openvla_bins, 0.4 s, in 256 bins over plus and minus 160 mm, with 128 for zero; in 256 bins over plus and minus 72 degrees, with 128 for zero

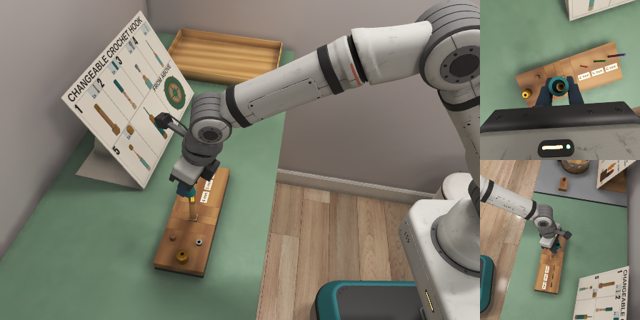R -116 55 825, -30 56 77, 41 -66 64, 23. Camera 1590, 5 -68 -73

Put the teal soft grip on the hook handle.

130 130 131 128 128 128 1
